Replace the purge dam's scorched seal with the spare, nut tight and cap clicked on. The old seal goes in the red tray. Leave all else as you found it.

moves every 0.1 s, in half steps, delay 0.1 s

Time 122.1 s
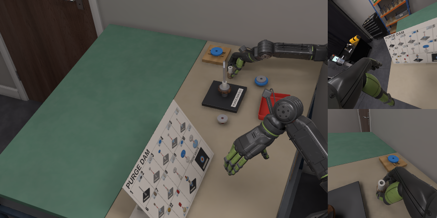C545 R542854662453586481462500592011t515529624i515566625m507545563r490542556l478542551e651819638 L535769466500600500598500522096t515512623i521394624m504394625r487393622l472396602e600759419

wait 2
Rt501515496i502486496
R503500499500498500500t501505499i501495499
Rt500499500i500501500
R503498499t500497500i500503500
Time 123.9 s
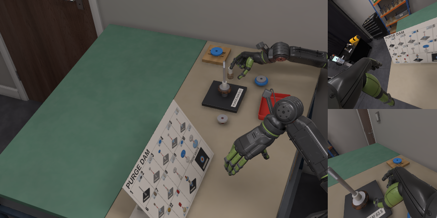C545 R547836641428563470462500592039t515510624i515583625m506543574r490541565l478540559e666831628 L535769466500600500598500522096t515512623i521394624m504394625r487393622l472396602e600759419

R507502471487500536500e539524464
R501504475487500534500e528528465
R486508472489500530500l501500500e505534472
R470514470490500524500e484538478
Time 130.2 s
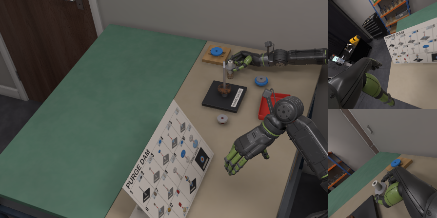C545 R543845662412530463461500592026t516519624i515575626m506545562r490543556l478541551e666818634 L535769466500600500598500522096t515512623i521394624m504394625r487393622l472396602e600760419

R510488503t499484500i500515500m500499505r500498504l500500503
R525480506t499487500i500513500m500498507r500499503l500499503
R546474506501500496500t499492500m500499508r500498506l501498506
R560470502504500493500m500500506r500500504
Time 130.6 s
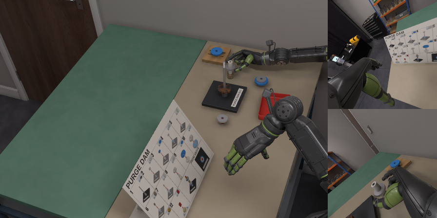C545 R548842664413532463461500592046t515505624i515589626m506543569r490541560l478540555e670811634 L535769466500600500598500522096t515512623i521394624m504394625r487393622l472396602e600760419

R562476482507500483500m500500505r500500504l500500503
R557484457510500476500r500500502l500500502
R549488442513500471500r500500502
R542492438514498469500
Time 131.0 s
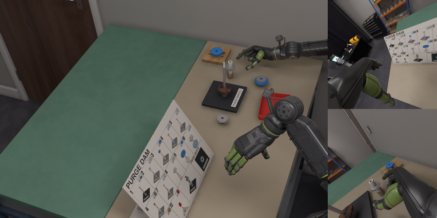C545 R560840659418545466462500592047t515504625i515589626m506543574r490541564l478540558e682804629 L535769466500600500598500522096t515512623i521394624m504394625r487393622l472396602e600760419

R523494438513498466500r500500502l500500501
R499496441511500466500r500499501
R473496446513500466500r500499501
R452496447513500466500
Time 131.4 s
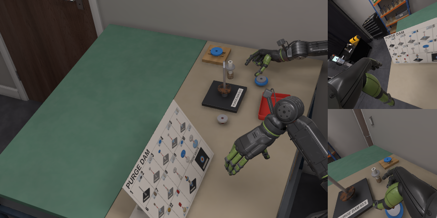C545 R563839645434570472462500592047t515504625i515589626m506543574r490540566l478539559e681801630 L536769466500600500598500522096t515512623i521394624m504394625r487393622l472396602e600759419

R432496449512500468500
R421498450511500470500
R420504454510500476500
R423508459507500483500
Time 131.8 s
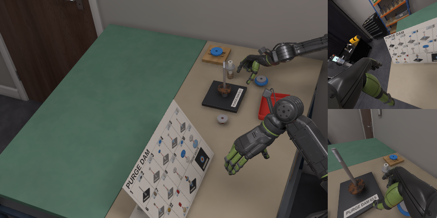C545 R548840635450584479462500592047t515504625i515589626m506543574r490540566l478539559e657796641 L535769466500600500598500522096t515512623i521394624m504394625r487393622l472396602e600759419

R431512466503500490500
R439516473
R456516480
R473512487
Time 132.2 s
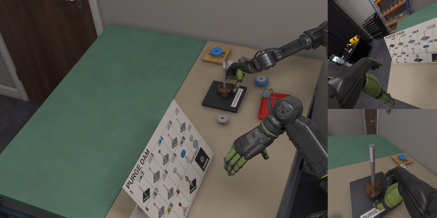C545 R536844629454587480462500592047t515504625i515589626m506543574r490540566l478539559e638794644 L535769466500600500598500522096t515512623i521394624m504394625r487393622l472396602e600760419

R489504495
hold
hold
hold
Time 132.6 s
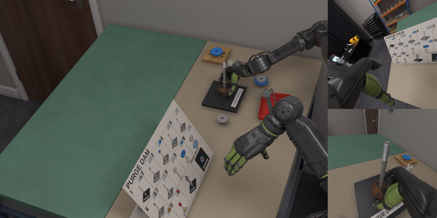C545 R533845628454587480462500592047t515504625i515589626m506543574r490540566l478539559e636794644 L535769466500600500598500522096t515512623i521394624m504394625r487393622l472396602e600759419

hold
R501498496t500504500i500496500
R499500496
Rt500504500i500496500
R503498499t500504500i500496500
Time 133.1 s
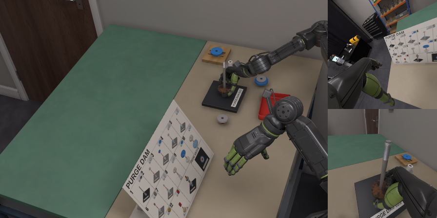C545 R533845628454587480462500592041t515508625i515585626m506543574r490540566l478539559e636794644 L535769466500600500598500522096t515512623i521394624m504394625r487393622l472396602e600759419

Ri500496500
Rt500503500i500496500
Rt500503500i500495500
Rt500499500i499500500
Rt500507499i500493499m500500499r500500499l501500499
Rt501515498i501486498m500500497r500500497l501500497
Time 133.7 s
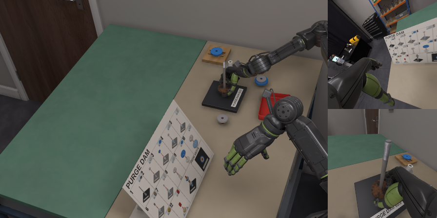C545 R533845628454587480462500592036t515511624i515581625m506543574r490540566l479539559e636794644 L535769466500600500598500522096t515512623i521394624m504394625r487393622l472396602e600759419

Rt501521497i502480497
Rm500500497r500500497l501500497
R503494499t501522497i502478496m500500497r500500497
R503482499m500500497r500500497l500500498
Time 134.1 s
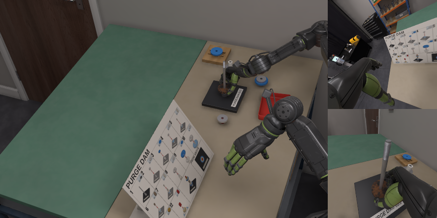C545 R533845628454587480462500592034t515512624i515579625m506543570r490540562l479540556e636794644 L535769466500600500598500522096t515512623i521394624m504394625r487393622l472396602e600759419

R503466499m500500497r500500497l500500498
R503444499502498501500e506506500
R503424499502494501500m500500497r500501497l500501498e508508500
R503414499500484500500e511508499
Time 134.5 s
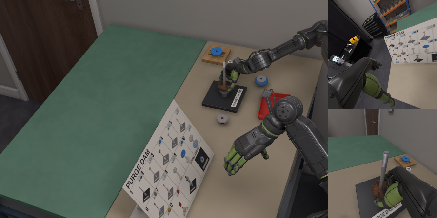C545 R533837628454587481461500592034t515513624i514579625m506543567r490540559l479540554e637795644 L535769466500600500598500522096t515512623i521394624m504394625r487393622l472396602e600760419

R502414501500478500500m500500497l500501498e511506499
R500412500499476502500m500501498r499501499e506506500
R502412501500474500500
R502412501500474500500
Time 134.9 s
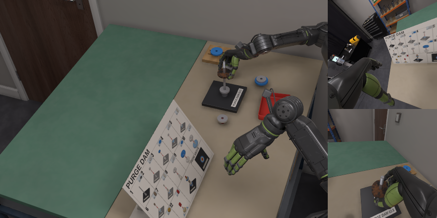C545 R533818628458587473446500584034t515513624i514580625m506544564r490541557l478541552e638796644 L535769466500600500598500522096t515512623i521394624m504394625r487393622l472396602e600759419

R503416499500474500500m500501499r500501499l500501499
R512426495499476502500
R524442489500476500500
R547470477502474501500
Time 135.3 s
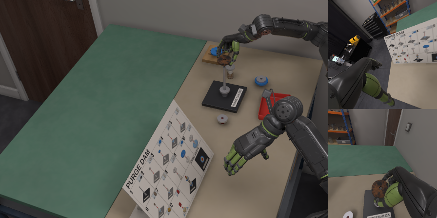C545 R535801627464587465430500571035t515513624i514580625m506545563r490542556l478542551e637796644 L535769466500600500598500522096t515512623i521394624m504394625r487393622l472396602e600759419

R562496469503472499500
R563518467506470495500e545526495
R556530469508466494500
R548538473508462494500
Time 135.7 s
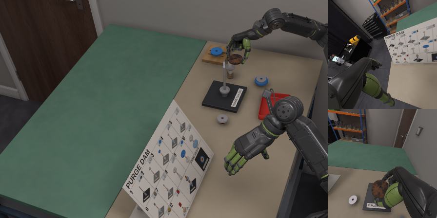C545 R548804621475589462415499553035t515513624i514580625m506545563r490542556l478542551e646800643 L535769466500600500598500522096t515512623i521394624m504394625r487393622l472396602e600760419

R546538474508462494500
R546540474510464495500
R546540474512464495500
R546538474512462495500
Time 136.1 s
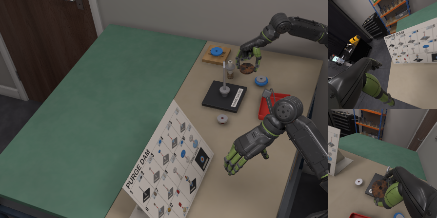C545 R557812617487592463405499531035t515513624i514580625m506545563r490542556l478542551e655804641 L535769466500600500598500522096t515512623i521394624m504394625r487393622l472396602e600759419

R546538473511462497500e529520488
R546538473511464499500e529524486
R546540473511464499500
R548540473511462499500t500521497r500501500
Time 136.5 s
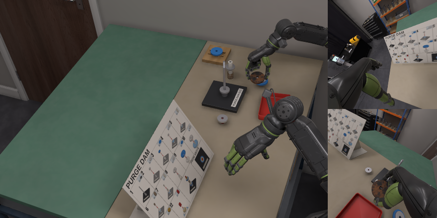C545 R569823611499595470400499500035t515513624i514580625m506545563r490542556l478542551e662808638 L535769466500600500598500522096t515512623i521394624m504394625r487393622l472396602e600760419

R548540473513462500500
R546540473512464502500
R546542474512466502500
R541552477510470501500e532522478
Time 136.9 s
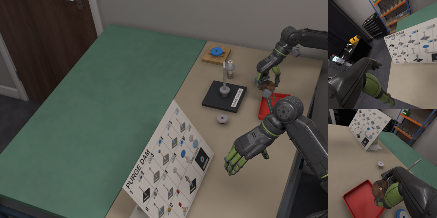C545 R579832606505598480404499473035t514513624i514580625m506545563r490543556l478542551e670811635 L535769466500600500598500522096t515512623i521394624m504394625r487393622l472396602e600759419

R531560480508476500500e527524479
R518552489504486501500
R508538496
R503518499500498500500
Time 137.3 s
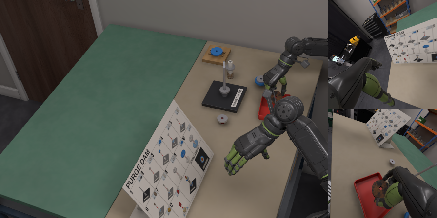C545 R584843604506598483407500462035t514513624i514580625m506545563r490543556l478542551e675814631 L535769466500600500598500522096t515512623i521394624m504394625r487393622l472396602e600759419

hold
hold
hold
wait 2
R498498499
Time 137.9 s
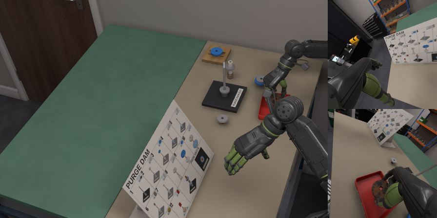C545 R584844604507598484408500461035t514513624i514580625m506545563r490543556l478542551e675814631 L535769466500600500598500522096t515512623i521394624m504394625r487393622l472396602e600759419

hold
hold
hold
R504508499
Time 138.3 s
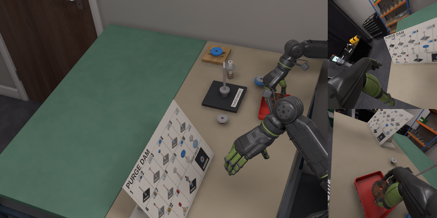C545 R583844604506598484408500461035t514513624i514580625m506545563r490543556l478542551e675814631 L535769466500600500598500522096t515512623i521394624m504394625r487393622l472396602e600759419

R506522500
R506536500
R504544499
R502538501
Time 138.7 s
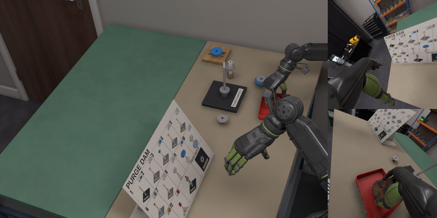C545 R584852604507598483408500461035t514513624i514580625m506545563r490543556l478542551e677815630 L535769466500600500598500522096t515512623i521394624m504394625r487393622l472396602e600759419

R500524500
R501510498
hold
hold
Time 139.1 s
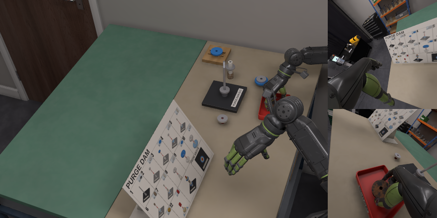C545 R584855604507598483408500462035t514513624i514580625m506545563r490543556l478542551e677815629 L535769466500600500598500522096t515512623i521394624m504394625r487393622l472396602e600759419

Rt503521497
Rt502516498i502484498
Rt501505500i501494500
Rt499499500i500501500
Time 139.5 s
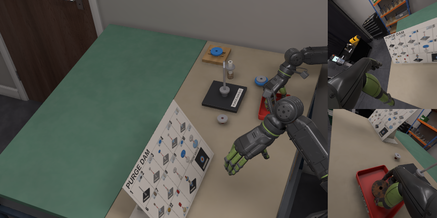C545 R584855604507598483408500462035t515512624i515580625m506545563r490543556l478542551e677815629 L535769466500600500598500522096t515512623i521394624m504394625r487393622l472396602e600759419

Rt499497500i499503500
R501494498500498500500t499495500i499505500
R501482498t500486500i500515500m500499505r500498503l500498504
R501466498t501488500i501512500m500498507r500498506l500499503
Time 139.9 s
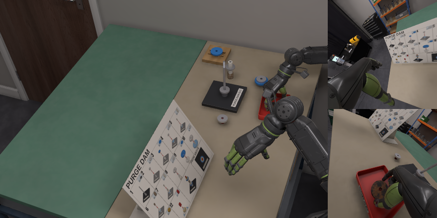C545 R584853604507598483408500461052t514502625i514592626m506544565r490542558l478541553e677815630 L535769466500600500598500522096t515512623i521394624m504394625r487393622l472396602e600759419

R499440502500502500500t501493500m500498507r500500505l501498505
R497422510500506500500m500500506r500500503
R490432531498514499500m500500505r500500502l500500502e486488512
R484452552494524498500r500500502l500500502e484492510
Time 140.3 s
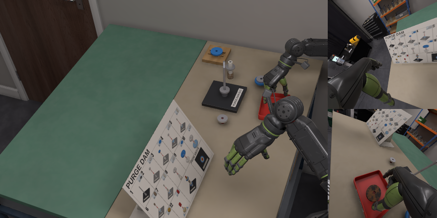C545 R583840607506598483406500466056t514498625i515595625m506543573r490541562l479539556e675812632 L535769466500600500598500522096t515512623i521394624m504394625r487393622l472396602e600759419

R479470569492532498500r500500502e491494508
R476480576492536498500r500500502l500500502e489494507
R477484581494536498500e491492508
R478484579494536500500r500499501l501500501e487492508
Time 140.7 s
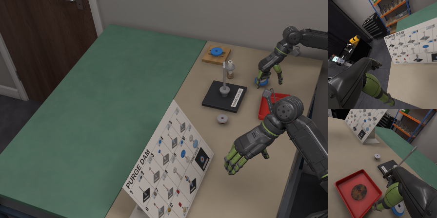C545 R577835626502597475400500494056t514498625i515595625m506543574r490541565l478540558e672810633 L535769466500600500598500522096t515512623i521394624m504394625r487393622l472396602e600759419

R478484579494538500500r500499501e487494508
R478484579494538500500l501500501e484494510
R476484578495536503500
R474486578495536503500
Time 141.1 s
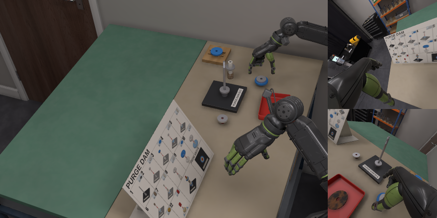C545 R570832643493595471402500521056t514498625i515595625m506543574r490540566l479539559e669808636 L535769466500600500598500522096t515512623i521394624m504394625r487393622l472396602e600760419

R472488575495536503500
R471490573495538503500e473492513
R469494572494538505500e471494512
R465498571494538505500e467494513
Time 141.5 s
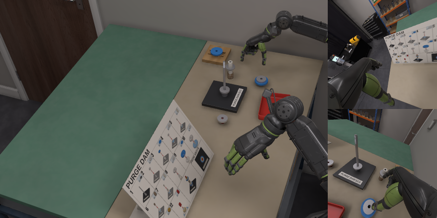C545 R564831657485594469410500544056t514498625i515595625m506543574r490540566l479540559e663806638 L535769466500600500598500522096t515512623i521394624m504394625r487393622l472396602e600759419

R462502568494538505500
R459504565496536505500
R457508564496536505500
R453512563496538505500
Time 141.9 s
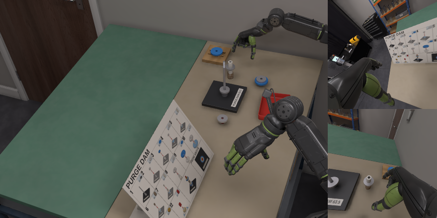C545 R554832672473592470426500567056t514498625i515595625m506543574r490540566l479540559e655804641 L535769466500600500598500522096t515512623i521394624m504394625r487393622l472396602e600759419

R451512562496538505500
R452512560498538506500
R452514560498536506500
R452514560498536508500
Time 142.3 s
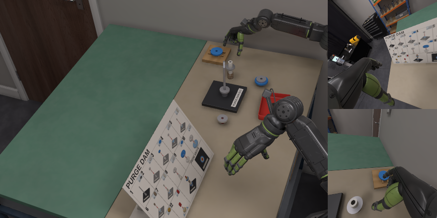C545 R543835686463590476447501585056t514498625i515595625m506543574r490540566l479540559e643800643 L535769466500600500598500522096t515512623i521394624m504394625r487393622l472396602e600759419

R452514560498538508500
R452516559498538508500
R459524550500532506500
R469532540501526504500
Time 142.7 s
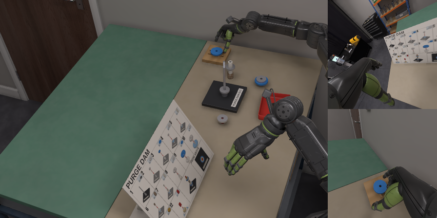C545 R531841700452587486473500596056t514498625i515595625m506543574r490540566l479540559e629795643 L535769466500600500598500522096t515512623i521394624m504394625r487393622l472396602e600759418

R482534524501516503500
R493530508502508501500
R502518501
hold
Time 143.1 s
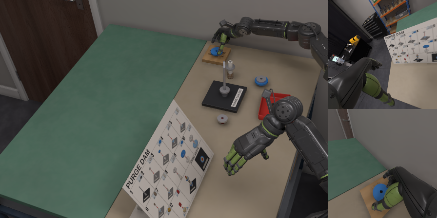C545 R529846703451587489478500598056t514498625i515595625m506543574r490540566l479540559e622794642 L535769466500600500598500522096t515512623i521394624m504394625r487393622l472396602e600759418

hold
hold
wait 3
R503494497
hold
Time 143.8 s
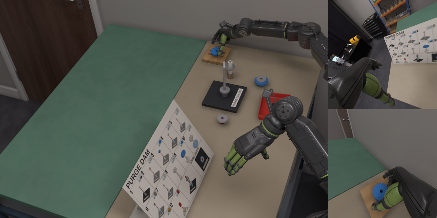C545 R529846703451587489478500598056t514498625i515595625m506543574r490540566l479540559e623794642 L535769466500600500598500522096t515512623i521394624m504394625r487393622l472396602e600759418

hold
hold
R505502497t500503500i500495500
R506510500
R508516500t500503500i500495500
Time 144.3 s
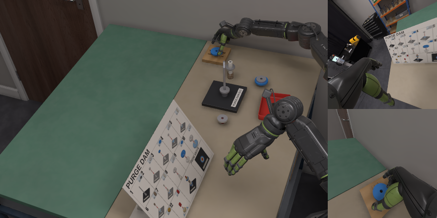C545 R529848703451587489478500598052t515500625i515591625m506543574r490540566l479540559e623794642 L535769466500600500598500522096t515512623i521394624m504394625r487393622l472396602e600759418

R507518498t500503500i500495500
R505516497t500503500i500495500
R503510499t500503500i500495500
Rt500503500i500495500
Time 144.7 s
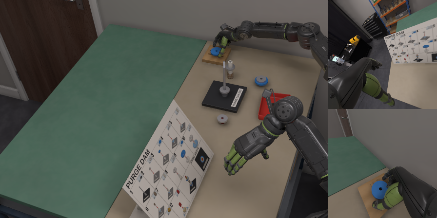C545 R529852703451587489478500598046t515504625i515585625m506543574r490540566l479540559e622794642 L535769466500600500598500522096t515512623i521394624m504394625r487393622l472396602e600759418

Rt500503500i500495500
Rt500503500i500495500
Rt500503500i500495500
Rt500503500i500495500
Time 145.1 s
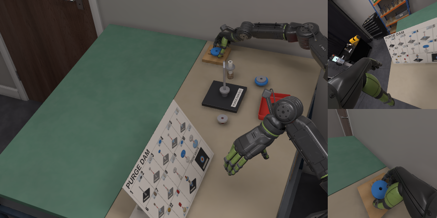C545 R529852703451587489478500598040t515507625i515580625m506543574r490540566l479540559e622794642 L535769466500600500598500522096t515512623i521394624m504394625r487393622l472396602e600759418

Ri500495500
R503496497t501503500
Rt501511499i501489498m500500497r500500498l500500498
Rt501520498i502482496r500500497
Ri502481496m500500497r500500497l500500497
